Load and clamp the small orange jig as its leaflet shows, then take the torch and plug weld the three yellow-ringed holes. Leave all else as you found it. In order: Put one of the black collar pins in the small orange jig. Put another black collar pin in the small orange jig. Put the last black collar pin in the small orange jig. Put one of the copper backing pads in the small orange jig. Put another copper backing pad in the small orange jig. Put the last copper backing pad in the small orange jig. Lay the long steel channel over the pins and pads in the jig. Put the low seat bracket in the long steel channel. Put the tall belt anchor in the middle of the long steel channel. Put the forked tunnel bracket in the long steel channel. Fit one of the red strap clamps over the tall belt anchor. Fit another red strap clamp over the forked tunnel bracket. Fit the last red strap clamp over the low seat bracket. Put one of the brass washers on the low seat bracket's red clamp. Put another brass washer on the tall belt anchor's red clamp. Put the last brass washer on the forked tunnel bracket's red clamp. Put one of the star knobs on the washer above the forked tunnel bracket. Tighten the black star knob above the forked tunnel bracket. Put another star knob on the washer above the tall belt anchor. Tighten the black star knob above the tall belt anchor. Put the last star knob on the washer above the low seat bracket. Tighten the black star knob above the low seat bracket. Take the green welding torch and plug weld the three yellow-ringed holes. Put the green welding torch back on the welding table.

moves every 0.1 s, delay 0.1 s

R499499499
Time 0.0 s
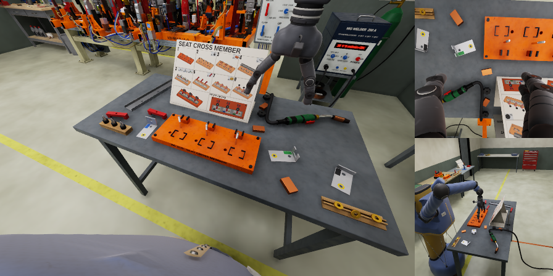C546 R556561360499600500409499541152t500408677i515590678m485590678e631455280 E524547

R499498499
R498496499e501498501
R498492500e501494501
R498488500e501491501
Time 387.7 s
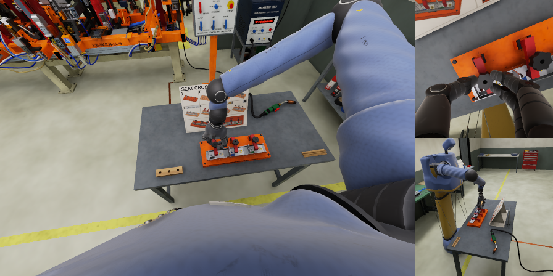C558 R511685356499600500593501463024t500476676i515522677m485524677e602545378 E492558

R500499499500549500500e509509497
R500499498500550500500
R499499498500550500500
R499498498500549500500e508509497
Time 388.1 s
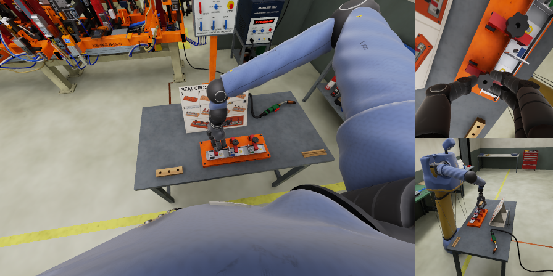C558 R512685356500600500546500411024t500476676i515522677m485524677e604549378 E492558

R499499498500549500500
R499499498500549500500e506508497
R499498498500549500500
R499499498500549500500e505508497
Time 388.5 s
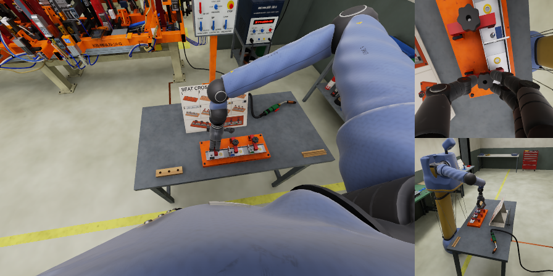C558 R512685356500600500476500403024t500476676i515522677m485524677e606553377 E492558

R498499498500549500500
R498498498500550500500
R498499498500550500500e505509497
R498499498500549500500
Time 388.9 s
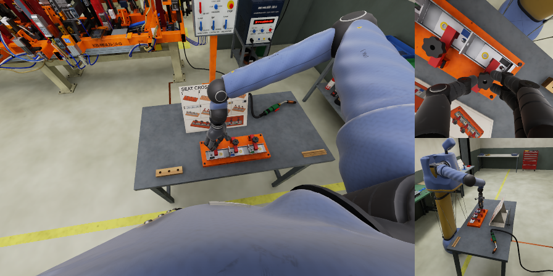C558 R512685356500600500418500442024t500476676i515522677m485524677e608556376 E492558

R498499498500549500500e506505498
R498499498500549500500
R498498498500549500500
R497499499500550500500e506509497
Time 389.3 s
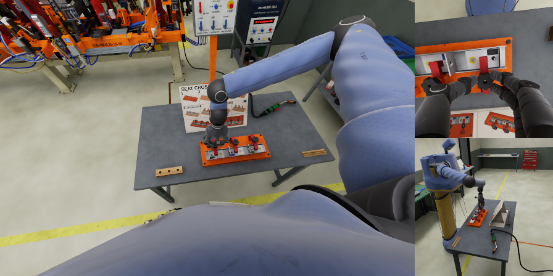C558 R512684355500600500400500510024t500476676i515522677m485524677e609558376 E492558

R497499499500550500500
R497499499500549500500e506508497
R498499499500544500500
R498499499501527500500
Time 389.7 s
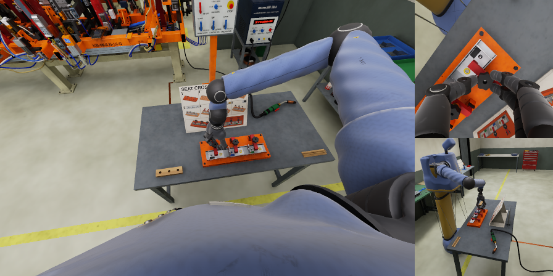C558 R512685355500600500432500573024t500476676i515522677m485524677e610562375 E492558

R498499499501510500500
hold
hold
R499499499500498500500t500514495i500490497m500490497e501491501
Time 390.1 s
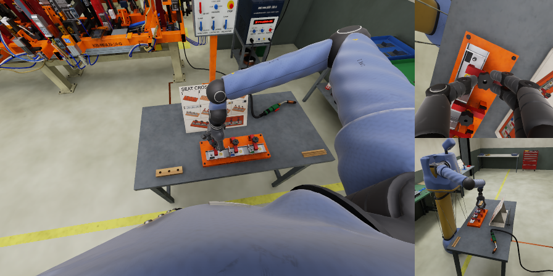C558 R512685355500600500452500588024t500476676i515522677m485524677e610564375 E492558

R499499499500495500500t500504499i500497499m500497499e499487502
R499498499500489500500t500499500i500501500m500501500e497482503
R499499500500482500500t500498500i500502500m500502500
R499499500500469500500t500497500i500503500m500503500e501490501
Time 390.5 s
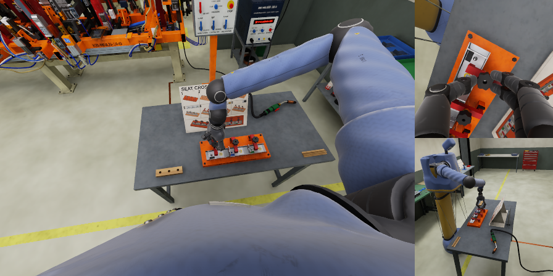C558 R512685355500600500445500584026t500475676i515523678m485525677e608558376 E492558

R500499499500457500500t500497500i500503500m500504500
R500498499500451500500m500503500e502493500
R500499499500450500500m500501500e500493500
R500498500500451500500t500499500i500502500
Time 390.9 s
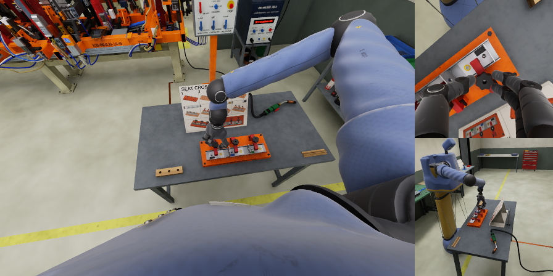C558 R512685355500600500409500542033t500471676i515526678m485528677e607555376 E492558

R499499500500452500500t500499500i500503500e505500499
R500499500500454500500t500499500m500501500
R500499500500453500500t500499500
R499498500501451500500
